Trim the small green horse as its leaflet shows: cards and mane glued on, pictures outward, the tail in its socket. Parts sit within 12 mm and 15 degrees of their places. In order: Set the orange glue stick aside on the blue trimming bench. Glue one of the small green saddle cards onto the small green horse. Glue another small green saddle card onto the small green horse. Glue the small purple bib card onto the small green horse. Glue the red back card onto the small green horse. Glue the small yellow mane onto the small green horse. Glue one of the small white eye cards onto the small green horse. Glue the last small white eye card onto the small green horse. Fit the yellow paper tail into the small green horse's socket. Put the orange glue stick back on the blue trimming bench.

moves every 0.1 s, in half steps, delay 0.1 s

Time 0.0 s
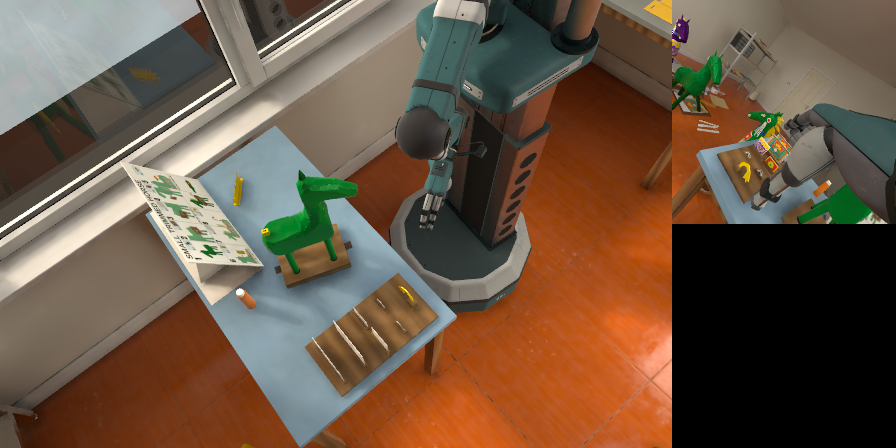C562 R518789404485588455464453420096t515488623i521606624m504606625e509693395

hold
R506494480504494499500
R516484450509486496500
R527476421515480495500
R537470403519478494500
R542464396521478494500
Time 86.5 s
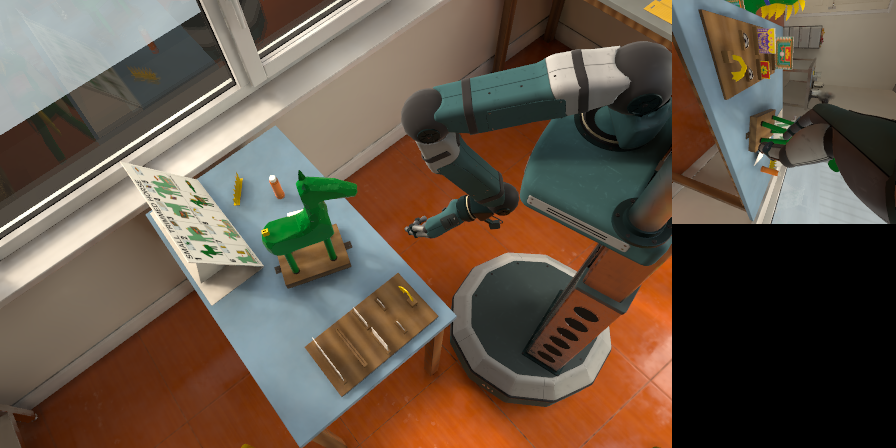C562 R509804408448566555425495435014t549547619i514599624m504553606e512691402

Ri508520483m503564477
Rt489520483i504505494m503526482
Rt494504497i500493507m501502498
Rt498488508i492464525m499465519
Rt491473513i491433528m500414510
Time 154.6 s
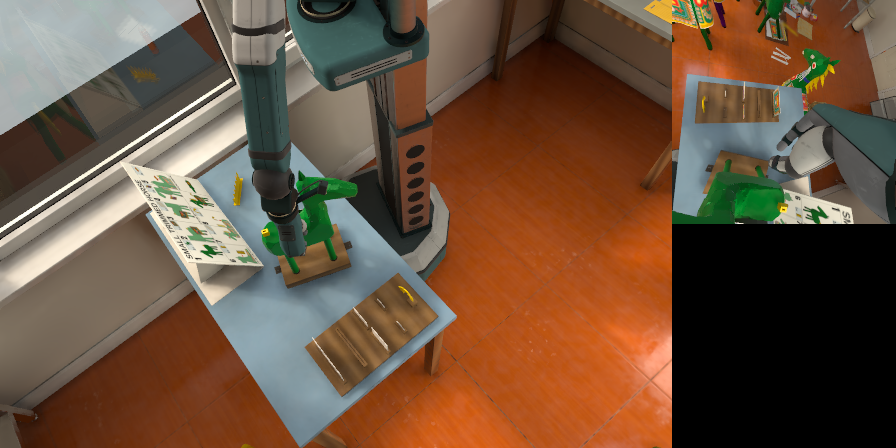C562 R441757377503589545491545411003t516534624i516561625m507543574e449626430

R500500500
hold
hold
hold
hold
B500500498
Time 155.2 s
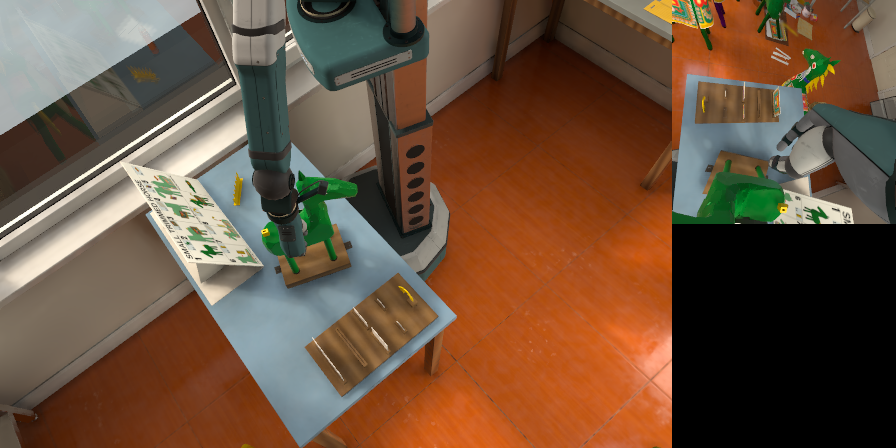C562 R441757377503589545491545411003t516534624i516561625m507543574e449626430

B500500492
B500500482
B500500472
B500500464
R498500500 B500500456
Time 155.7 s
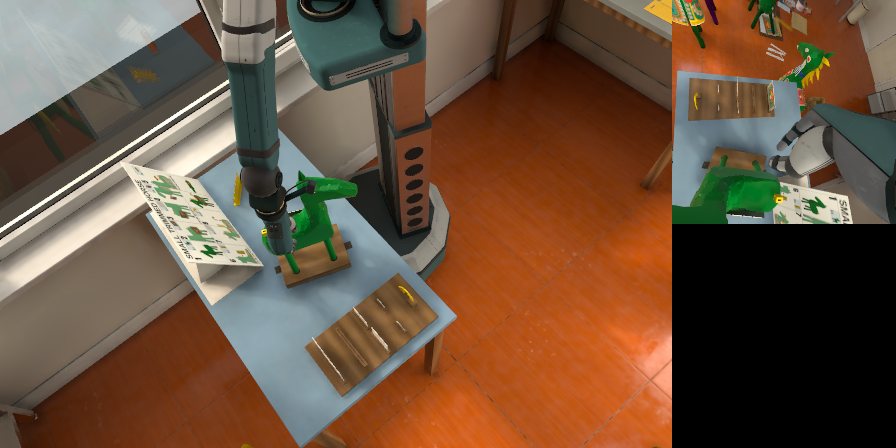C562 R433757379505589545485545412003t516534624i516561625m507543574e445626432

B500500448
B500500441
R498500502 B500500436
B500500431
R498498502500502500500 B500500426
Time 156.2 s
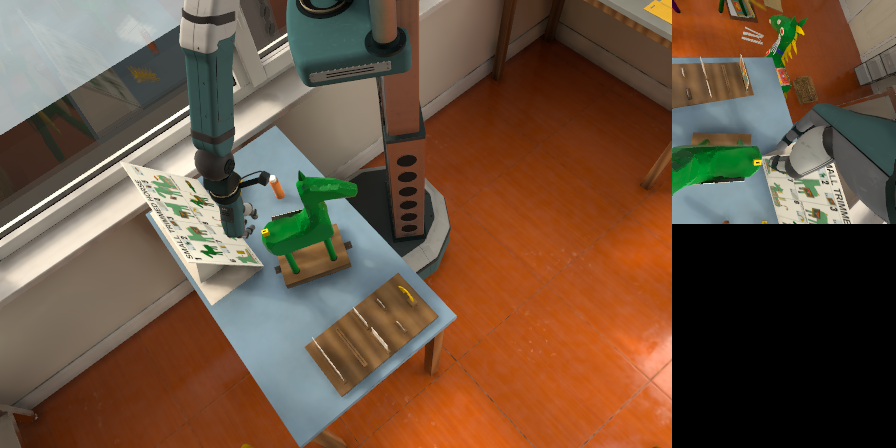C562 R407757392515589543467545417003t516534624i516561625m507543574e431626440

B500500422
B500500420
R500500500 B500500419
B500500419
B500500421
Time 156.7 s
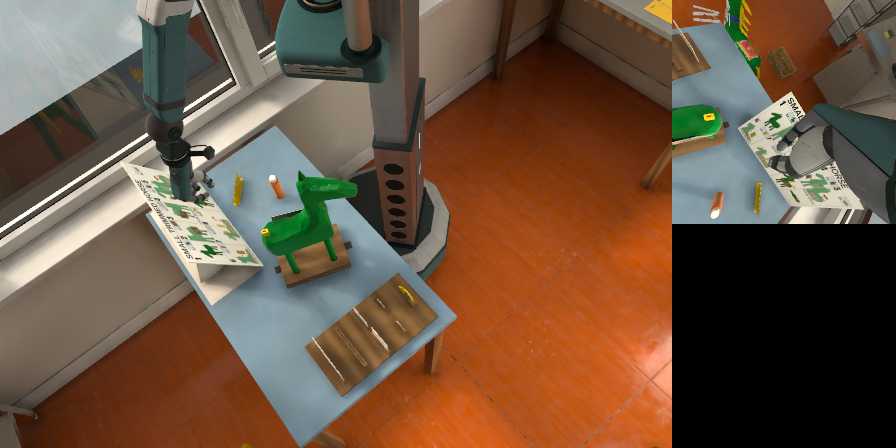C562 R376757418527589536443545431003t516534624i516561625m507543574e414626456

B500500423
B500500426
B500500430
B500500435
B500500441
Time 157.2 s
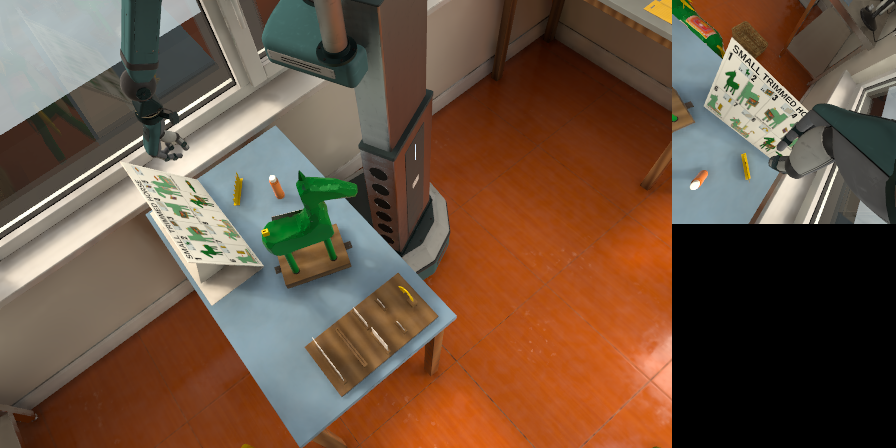C562 R356757449536589527426545450003t516534624i516561625m507543574e402626476

B500500449
R502500500 B500500457
B500500465
B500500473
R500500498 B500500482
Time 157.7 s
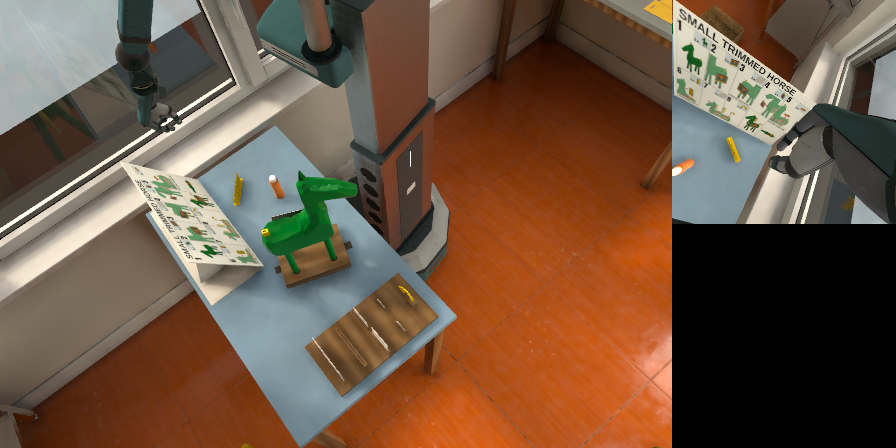C562 R348757471541589520419545463003t516534624i516561625m507543574e398626490

R500500498500498500500 B500500492
B497500503
B488500517
B478499532
R507496493 B468499545
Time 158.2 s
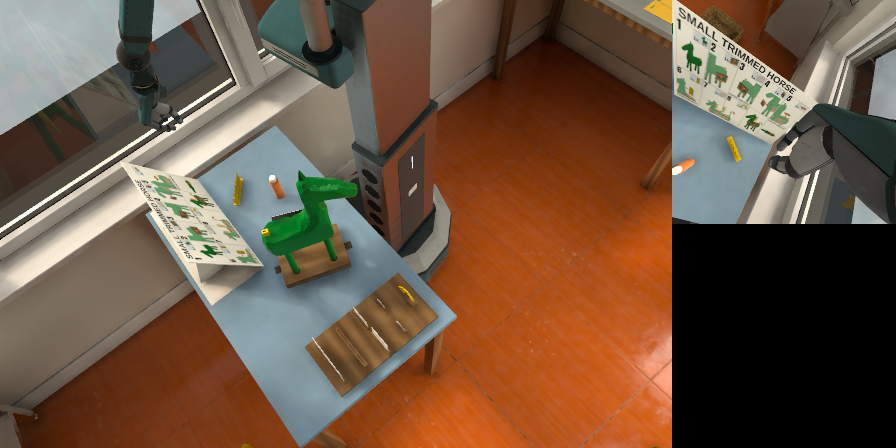C562 R351758468540589521419546462003t516534624i516561625m507543574e400626490

B460498555
B454497565
B451497570
R502500500 B449497570
B450497570
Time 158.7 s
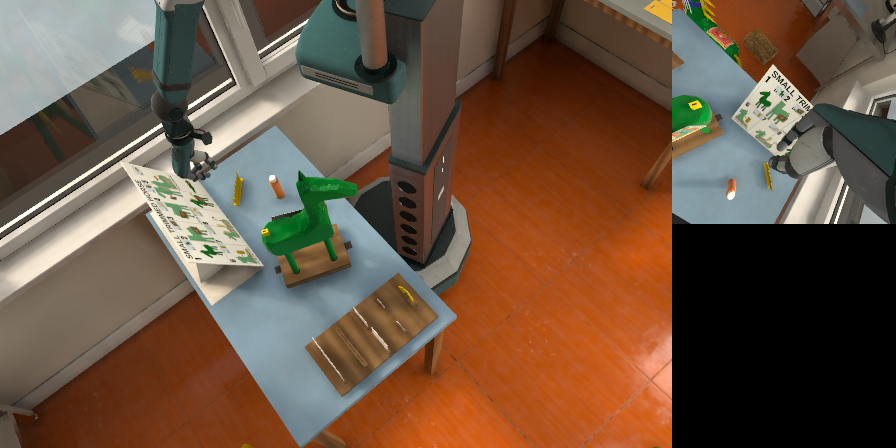C562 R383757425534589530430545444003t516534624i516561625m507543574e423626460

B453497567
B458497558
B466498547
B475499534
R497500505 B485499520
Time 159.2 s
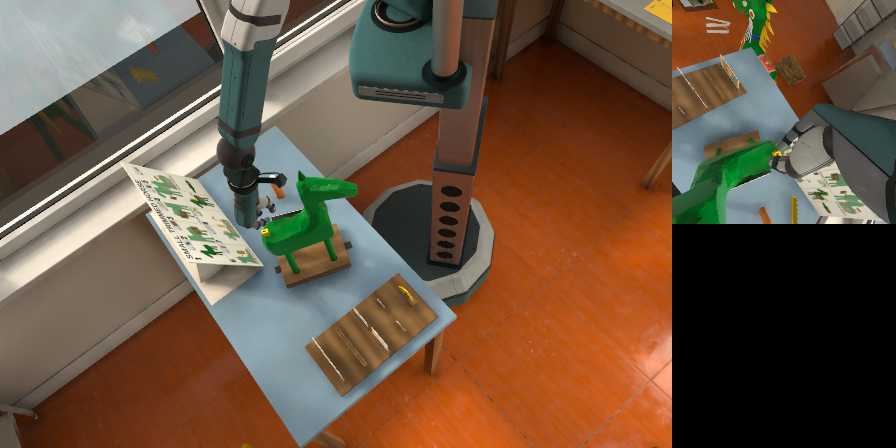C562 R422757392526589537444545430003t516534624i516561625m507543574e455626435

R495500505
hold
hold
R500500500
hold
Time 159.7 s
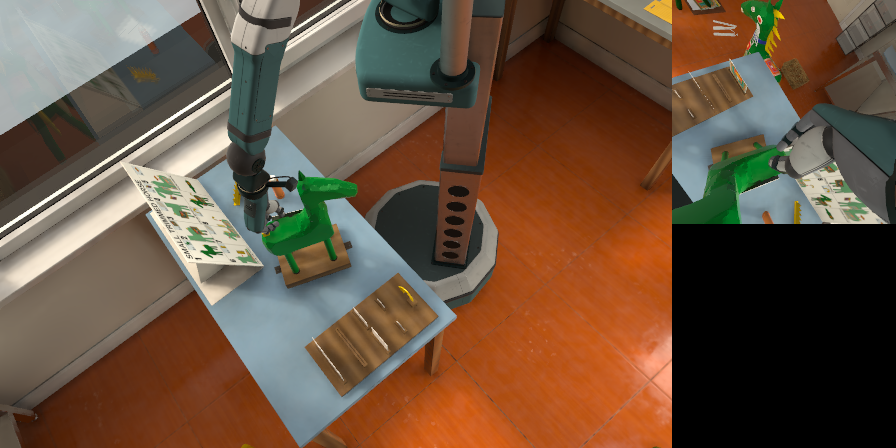C562 R425757391526589537446545429003t516534624i516561625m507543574e460626432

hold
hold
hold
R500506500
R502518500e500518500
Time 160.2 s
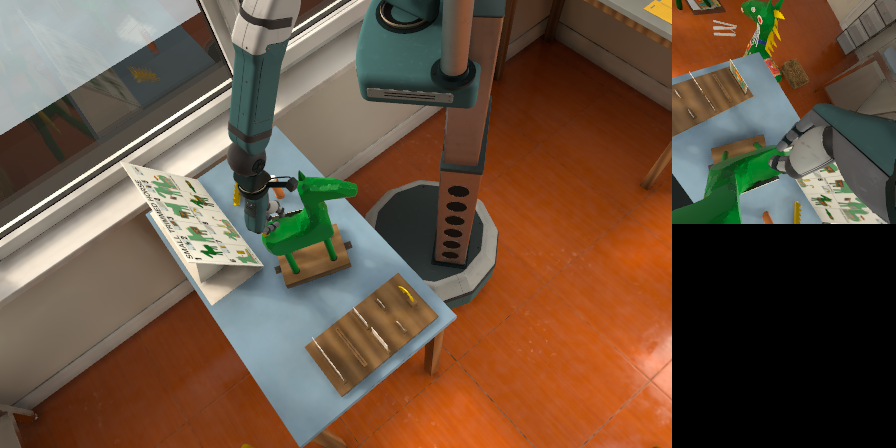C562 R425757390526589537446545429003t516534624i516561625m507543574e460626432

R500534500e500536500
R500548500e500546498
R500548500e498546498
R500544500e500542500
R500540502e500542500
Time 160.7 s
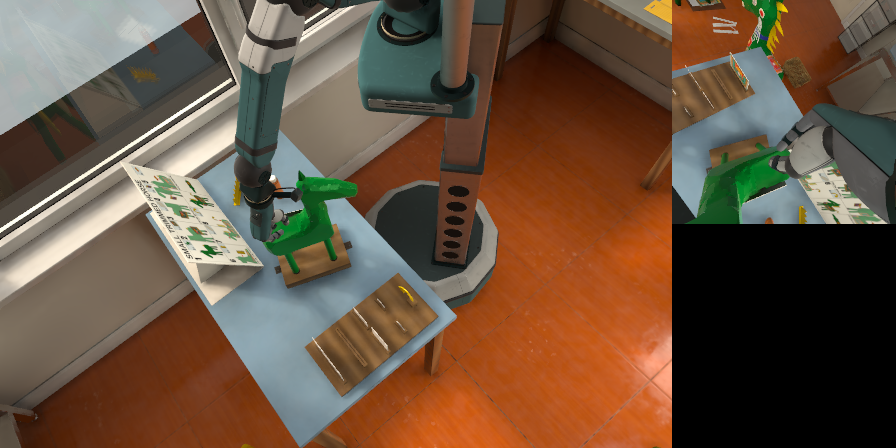C562 R425767390526589537446545429003t516534624i516561625m507543574e459635431

R500540502e500540500
R500536500e500538502
R500526500e503530504
hold
hold
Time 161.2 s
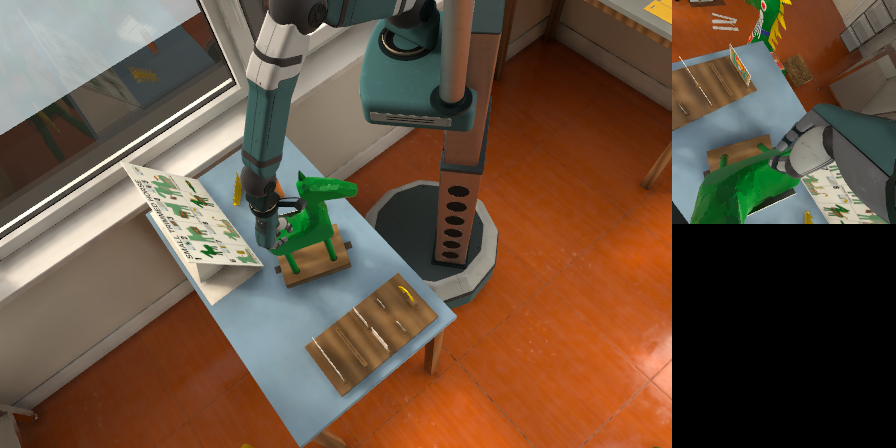C562 R425778390526589537446545429003t516534624i516561625m507543574e460646432

hold
hold
hold
R514518458491506504500t499496500i499504500
R528536415481512508500
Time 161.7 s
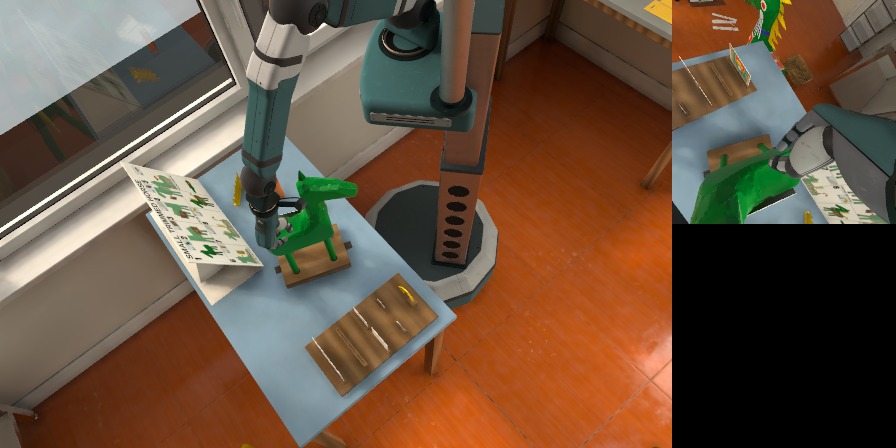C562 R426778389526590536445544429003t516534624i516561625m507543574e460646432

R536546395475514509500t500496500
R537548390471516508500
R539546390469516506500
R541546390468516502500
R543546389467516501500
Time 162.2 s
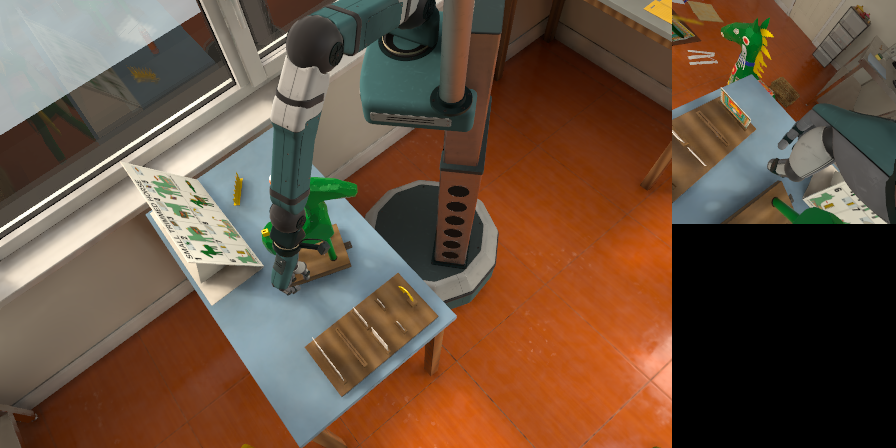C562 R435790360523597511433524429009t515529624i515564625m507543574e465658420

R543546389465516499500
R541542390465516497500
R541540392464516495500
R540544398466514493500
R537548411468512492500
